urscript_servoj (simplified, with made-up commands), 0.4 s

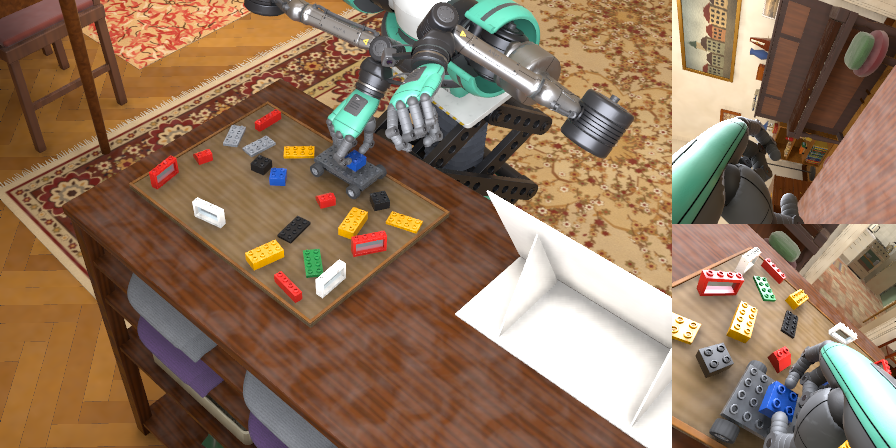R joints 117 -2 -89 106 62 -91 94, 412 176 882, 2 -1 -100, 97 22 2, 16, tips 17 25 107, 18 68 108, 6 45 63, -10 42 56, -22 42 50. L joints 130 85 -75 131 47 -104 29, 464 428 1099, 16 65 -74, -92 -16 -35, 24, tips 16 -20 106, 17 -74 107, 6 -44 75, -10 -40 66, -21 -39 60. Torso joints 126. Base. Camera 1163 1217 1969, -40 -59 -70, -82 57 -1
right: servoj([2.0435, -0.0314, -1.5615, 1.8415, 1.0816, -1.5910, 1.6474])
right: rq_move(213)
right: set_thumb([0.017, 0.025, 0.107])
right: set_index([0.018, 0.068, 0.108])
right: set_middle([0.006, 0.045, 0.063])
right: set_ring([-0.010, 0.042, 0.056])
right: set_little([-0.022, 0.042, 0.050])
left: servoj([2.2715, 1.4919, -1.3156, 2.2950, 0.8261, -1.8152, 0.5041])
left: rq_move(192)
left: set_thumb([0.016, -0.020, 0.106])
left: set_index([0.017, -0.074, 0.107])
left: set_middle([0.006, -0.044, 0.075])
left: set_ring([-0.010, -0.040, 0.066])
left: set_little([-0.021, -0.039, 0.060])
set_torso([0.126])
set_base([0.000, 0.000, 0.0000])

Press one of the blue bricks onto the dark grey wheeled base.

right: servoj([2.0181, 0.0011, -1.5510, 1.8635, 1.0756, -1.5674, 1.6737])
right: rq_move(254)
right: set_thumb([0.017, 0.031, 0.104])
right: set_index([0.019, 0.061, 0.105])
right: set_little([-0.021, 0.042, 0.050])
left: servoj([2.2715, 1.4934, -1.3156, 2.2953, 0.8264, -1.8142, 0.5036])
